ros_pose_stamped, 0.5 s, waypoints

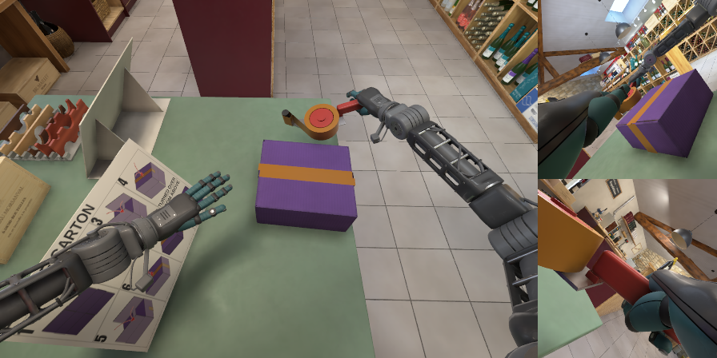R 675 -577 137, 51 -25 -82, 86 15 49, 0, tips 31 78 87, 20 103 122, 4 48 81, -8 20 67. L 499 9 164, 20 -47 -86, -28 81 -51, 28, tips 56 -104 75, 26 -141 100, 4 -153 102, -18 -145 97. Base. Head -25 58. Camera 222 -29 708, 48 -22 -85, -42 -91 0
right_pose: {position: {x: 0.6745, y: -0.5769, z: 0.1370}, orientation: {x: 0.647, y: 0.702, z: 0.083, w: 0.286}}
right_gripper: {position: 0.0000}
right_thumb: {thumb_x: 0.0314, thumb_y: 0.0783, thumb_z: 0.0874}
right_index: {index_x: 0.0199, index_y: 0.1029, index_z: 0.1220}
right_middle: {middle_x: 0.0035, middle_y: 0.0476, middle_z: 0.0813}
right_ring: {ring_x: -0.0081, ring_y: 0.0199, ring_z: 0.0670}
left_pose: {position: {x: 0.4986, y: 0.0086, z: 0.1643}, orientation: {x: -0.162, y: 0.950, z: -0.260, w: 0.060}}
left_gripper: {position: 0.0283}
left_thumb: {thumb_x: 0.0558, thumb_y: -0.1037, thumb_z: 0.0747}
left_index: {index_x: 0.0262, index_y: -0.1410, index_z: 0.1002}
left_middle: {middle_x: 0.0042, middle_y: -0.1529, middle_z: 0.1020}
left_ring: {ring_x: -0.0181, ring_y: -0.1451, ring_z: 0.0974}
base: {forward: 0.0000, left: 0.0000, turn_left: 0.000}
head: {pan: -0.435, tilt: 1.013}

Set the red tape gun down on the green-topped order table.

right_pose: {position: {x: 0.6499, y: -0.6085, z: 0.0365}, orientation: {x: 0.742, y: 0.636, z: 0.124, w: 0.173}}
right_thumb: {thumb_x: 0.0305, thumb_y: 0.0913, thumb_z: 0.0681}
right_index: {index_x: 0.0200, index_y: 0.1023, index_z: 0.1222}
right_middle: {middle_x: 0.0035, middle_y: 0.0496, middle_z: 0.0778}
right_ring: {ring_x: -0.0079, ring_y: 0.0193, ring_z: 0.0643}
left_pose: {position: {x: 0.4990, y: 0.0083, z: 0.1644}, orientation: {x: -0.162, y: 0.950, z: -0.260, w: 0.060}}
left_gripper: {position: 0.0284}
left_thumb: {thumb_x: 0.0554, thumb_y: -0.1036, thumb_z: 0.0755}
left_index: {index_x: 0.0265, index_y: -0.1439, index_z: 0.0959}
left_middle: {middle_x: 0.0042, middle_y: -0.1530, middle_z: 0.1019}
left_ring: {ring_x: -0.0181, ring_y: -0.1455, ring_z: 0.0969}
base: {forward: 0.0000, left: -0.0001, turn_left: 0.000}
